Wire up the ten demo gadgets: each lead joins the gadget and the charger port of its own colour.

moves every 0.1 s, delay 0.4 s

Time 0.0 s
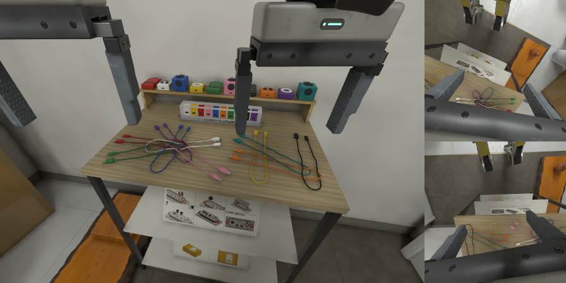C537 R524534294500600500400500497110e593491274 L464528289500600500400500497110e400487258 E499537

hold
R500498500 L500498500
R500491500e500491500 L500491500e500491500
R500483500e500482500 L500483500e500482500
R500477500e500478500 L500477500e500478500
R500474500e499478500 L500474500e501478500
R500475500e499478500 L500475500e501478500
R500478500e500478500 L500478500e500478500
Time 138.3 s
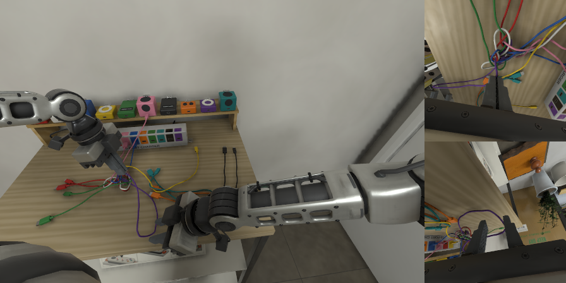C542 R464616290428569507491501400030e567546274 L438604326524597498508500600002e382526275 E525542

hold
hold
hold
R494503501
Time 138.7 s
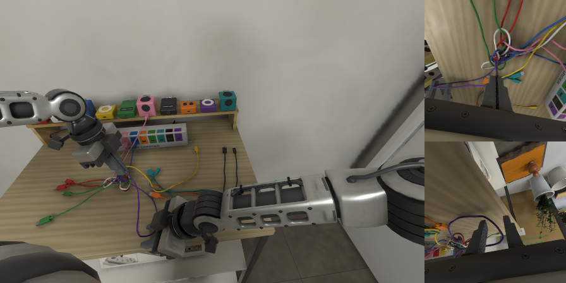C542 R460620289428569506492500400030e563550273 L438604326524597498508500600002e382526275 E525542

R490505501e493510498
R492504500e495510498
hold
hold
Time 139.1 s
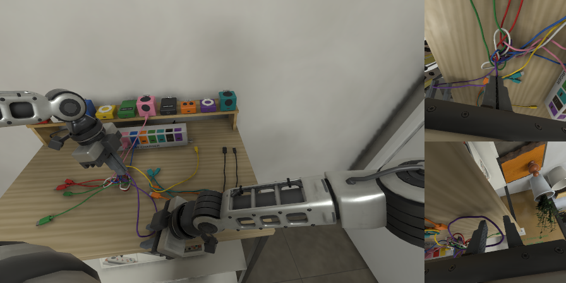C542 R459620289428569506492500400030e562551273 L438604326524597498508500600002e381526275 E525542

hold
R500500500500500500470
hold
hold
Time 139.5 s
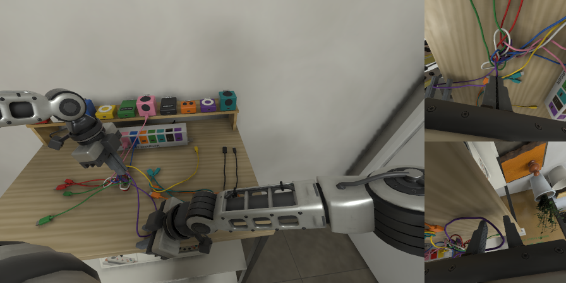C542 R457621289428569506492500400030e561553273 L438604326524597498508500600002e381526275 E525542

hold
hold
hold
R501500499
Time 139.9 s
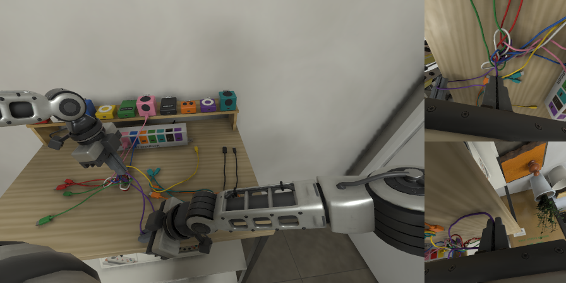C542 R457621289428569506492500400002e561553273 L438604326524597498508500600002e381526275 E525542

R503499498500501500500
R505499497
R505500496500501499500
R504500496
R504499497500501500500
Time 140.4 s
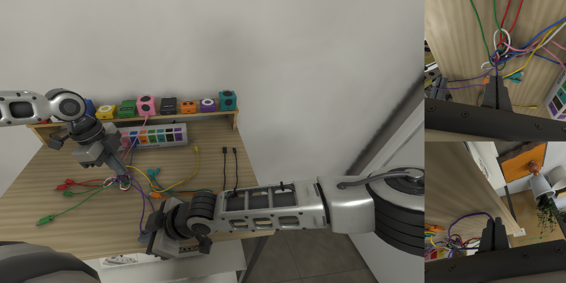C542 R458621289428569506491500400002e562553273 L438604326524597498508500600002e382526275 E525542

R505499497500501500500
R505500496500501500500
R504500496499501500500
R504499496499502499500
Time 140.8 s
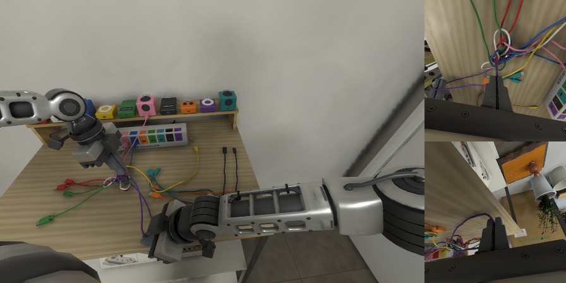C542 R460621287429570507490500400002e564553272 L438604326524597498508500600002e382526275 E525542

R504499496
R504500496500501500500
R505500497500501500500
R505500496500501500500
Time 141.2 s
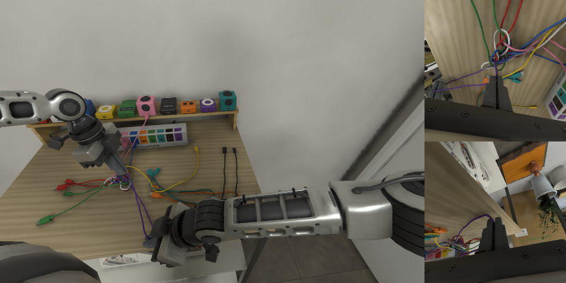C542 R462620286429570508488500401002e567554271 L438604326524597498508500600002e382526275 E525542

R505500496500501499500
R505500496500502499500
R498500500500500500500 L500500500500500500500
R497501501
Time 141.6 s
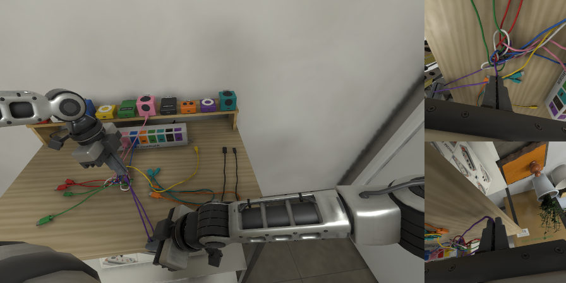C542 R463620285429570510486500401002e569556270 L438604326524597498508500600002e382526275 E525542

hold
hold
hold
hold
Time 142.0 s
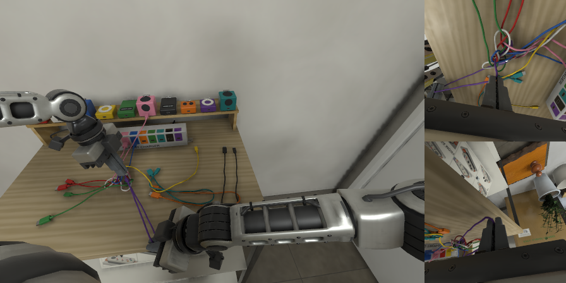C542 R463620285430571510486500401002e569556270 L438604326524597497508501600002e382526275 E525542

L500499500500505500500
L500498500501510500500
L500497499501515501500
L500497499501518501500
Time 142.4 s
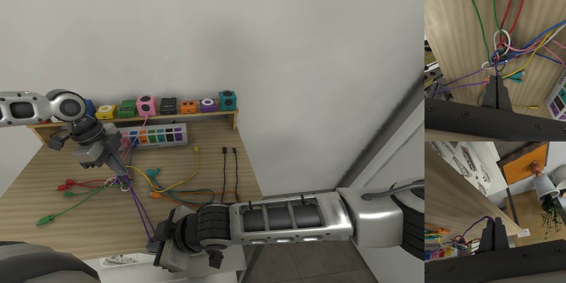C542 R463620285430571510486500401002e569556270 L438604326524597497508501600002e382526275 E525542

L501497499500520501500
L500497498500520500500
L500497498500520500500
L500498499501520501500
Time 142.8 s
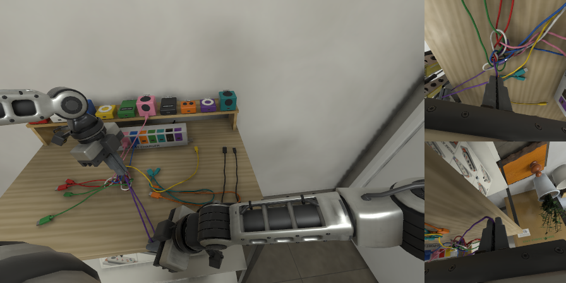C542 R463620285430571510486500401002e569556270 L438603326522597494529500596002e382527276 E525542

L501498499501521501500
L500498499500521501500
L500498499500520501500
L500497499500519500500
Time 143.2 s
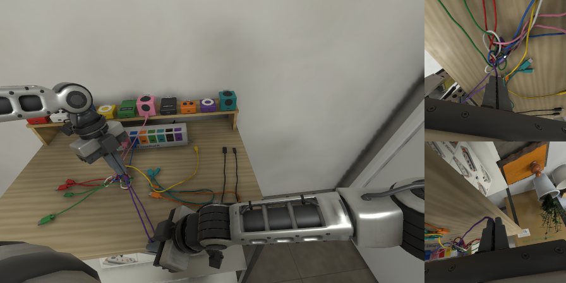C542 R463620285430571510486500401002e569556270 L438602325519597488556500583002e383529278 E525542

L500497498500518500500
L500498498501516501500
L501498499501511501500
L501498500500507500500
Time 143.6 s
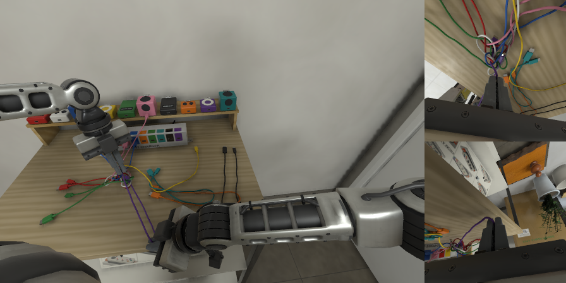C542 R463620285430571510486500401002e569556270 L438601324514598483578500562002e384531281 E525542

L500499500
L500500500500501500500
hold
hold
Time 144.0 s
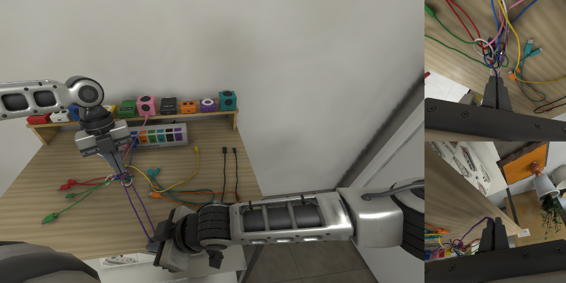C542 R463620285430571510486500401002e569556270 L438600324510598481588500547002e385532282 E525542

R501500499
R502500497
R503500496
R504501495500501500500
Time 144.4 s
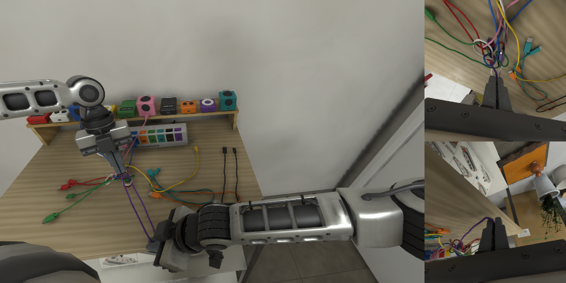C542 R463620285430571510486500401002e569556270 L438600324509598481589500546002e385532282 E525542

R504501495
R504501494499501499500
R499501501500500499500 L500500501500500500500
R498501502 L499499501
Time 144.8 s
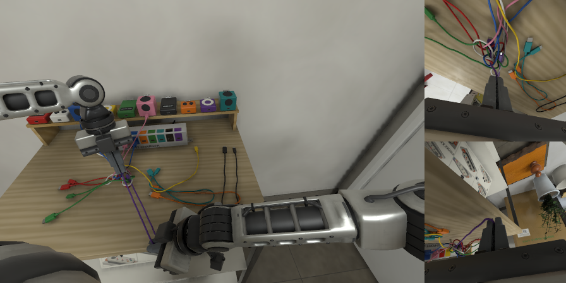C542 R465620283430570511485500401002e571557269 L438600324510598481589500546002e385532282 E525542

hold
hold
hold
hold
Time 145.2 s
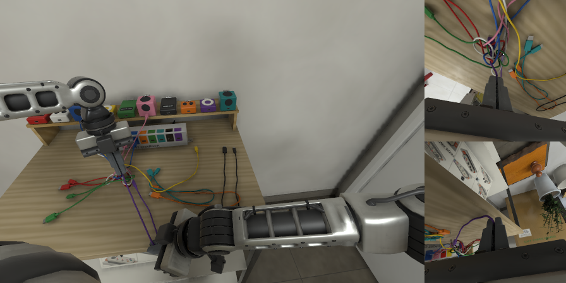C542 R464620283430571511484500401002e571558269 L439601323510598480589500546002e385532283 E525542

R503498498499503499500 L501505498
R506494495499505498500 L502511494
R509490493499507498500 L504517491
R511488493499509497500 L505519489
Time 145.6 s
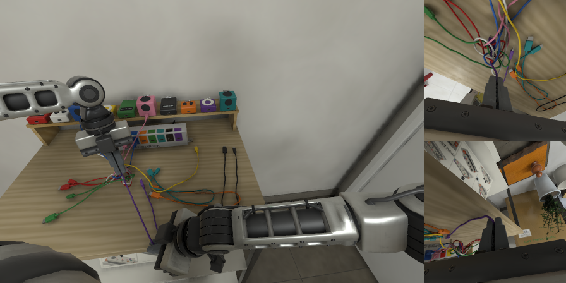C542 R464620283430571511484500401002e571558269 L439600323510598480589500546002e385532282 E525542

R509490495499508497500 L505519489
R505494497 L504517491
R502497499500501500500 L503513493
L502508495
